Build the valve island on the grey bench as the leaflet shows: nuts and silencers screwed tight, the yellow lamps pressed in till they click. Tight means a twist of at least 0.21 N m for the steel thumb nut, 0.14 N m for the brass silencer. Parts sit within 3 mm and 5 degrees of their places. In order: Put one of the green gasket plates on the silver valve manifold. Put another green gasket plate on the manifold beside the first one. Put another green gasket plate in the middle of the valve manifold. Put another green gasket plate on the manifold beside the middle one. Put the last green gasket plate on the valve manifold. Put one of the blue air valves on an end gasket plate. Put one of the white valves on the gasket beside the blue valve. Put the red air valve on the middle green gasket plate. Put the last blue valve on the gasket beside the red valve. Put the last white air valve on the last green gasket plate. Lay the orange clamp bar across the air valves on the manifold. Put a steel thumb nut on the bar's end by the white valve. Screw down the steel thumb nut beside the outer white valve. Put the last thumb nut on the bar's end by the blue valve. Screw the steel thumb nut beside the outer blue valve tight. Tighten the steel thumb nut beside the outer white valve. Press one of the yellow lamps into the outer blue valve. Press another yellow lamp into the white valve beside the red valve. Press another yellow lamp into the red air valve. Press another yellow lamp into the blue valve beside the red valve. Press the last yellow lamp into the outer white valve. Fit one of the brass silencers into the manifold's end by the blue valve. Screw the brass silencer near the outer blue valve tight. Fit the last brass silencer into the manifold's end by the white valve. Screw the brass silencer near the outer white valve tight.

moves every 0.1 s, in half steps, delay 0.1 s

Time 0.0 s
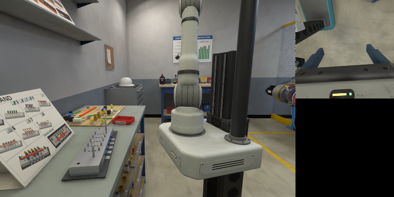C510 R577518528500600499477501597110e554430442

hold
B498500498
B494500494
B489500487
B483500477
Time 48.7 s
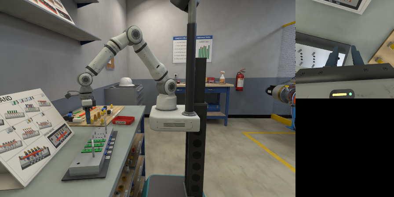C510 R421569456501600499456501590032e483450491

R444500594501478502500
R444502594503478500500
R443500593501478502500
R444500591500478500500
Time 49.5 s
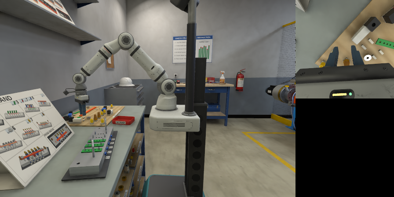C510 R396570496501600500429501571032e471454510

R443500593500478500500
R443502593501478502500
R444502594501478502500
R444500594501478502500
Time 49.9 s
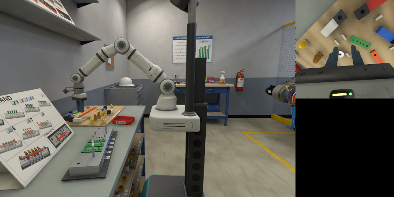C510 R384570517501600500419501558032e463460520

R444500594501478502500
R443500593501478502500
R443502593500478500500
R444502594500478500500
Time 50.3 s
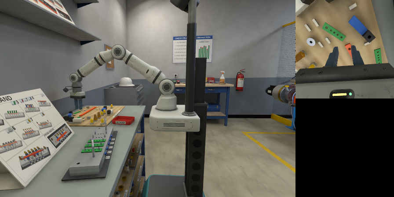C510 R372570537501600500410501544032e456469530

R444502594501478502500
R444500591501478502500
R448500586501480502500
R457502572500484500500
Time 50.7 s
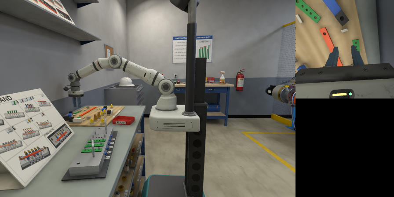C510 R360570557501600500404501528032e449484540

R470502550500488500500
R481500527
R492498512501498502500
hold
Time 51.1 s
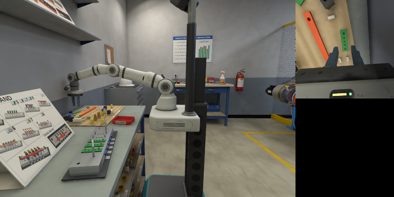C510 R354571566501600500402501521032e444499546

hold
hold
R500526497
R500552494
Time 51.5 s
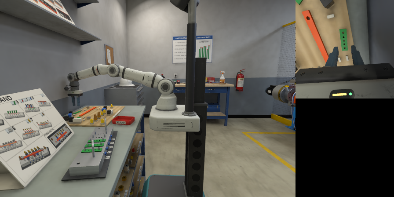C510 R354571567501600500402501521032e444499546

R502564493
R502556496
R502542499
R500526500
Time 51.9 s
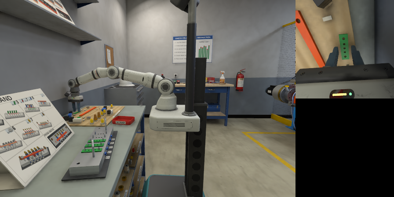C510 R354584566501600500402501521032e443503546

R500510500
hold
hold
R500506500500500500478
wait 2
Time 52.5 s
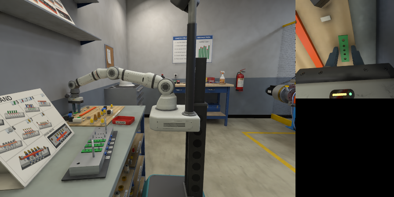C510 R354585566501600500402500521032e442504546

hold
hold
hold
hold
hold
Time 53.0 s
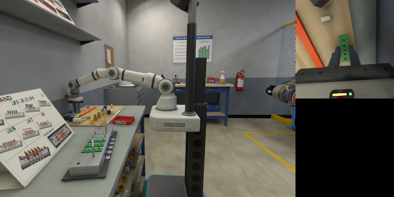C510 R354585566501600500402501521021e442504546

R500500500
R502492499
R502478499
R500462500
R500460500
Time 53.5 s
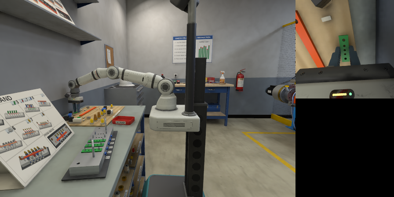C510 R354584565501600500402501521021e443502546

R500466500
R500476500
R500488500
hold
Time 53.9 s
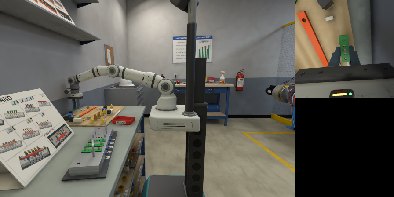C510 R354577565501600500402500521021e443500546

hold
R512480484500504500500
R524464463500510500500
R542466436500516500500
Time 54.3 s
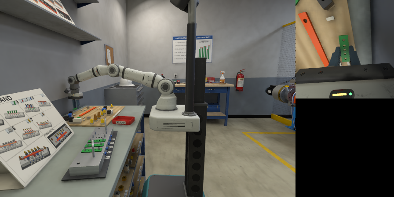C510 R355575564501600500403501522021e444497545

R555482417499522498500
R561488409499524498500
R561490406500524500500
R561492406500522500500
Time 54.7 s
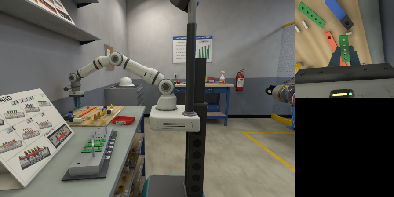C510 R365570548501600500407500536021e452477537

R560492408499522498500
R560492408499524498500
R560494408499524498500
R560494408499524498500
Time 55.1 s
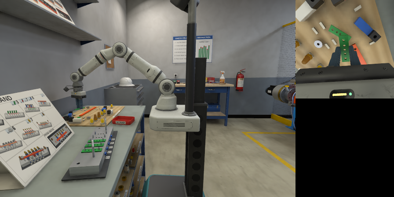C510 R378568528500600500415500552021e460464527

R560492408499524498500
R560492408500522500500
R560492408500522500500
R560494408499524498500
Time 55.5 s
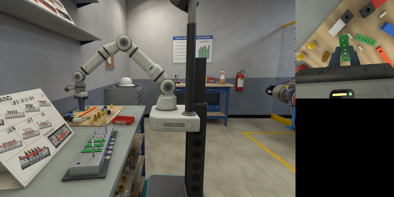C510 R391567508500600500425500566021e468455517

R560494408499524498500
R560492408499522498500
R560492408499522498500
R560492408500524500500
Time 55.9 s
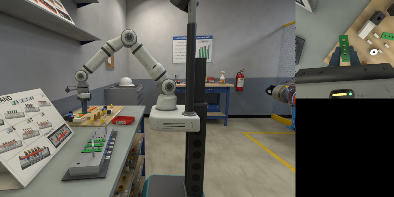C510 R404566488500600500438500578021e476450508

R558494409500524500500
R557492407499524498500
R560494408499524498500
R560494408500522500500
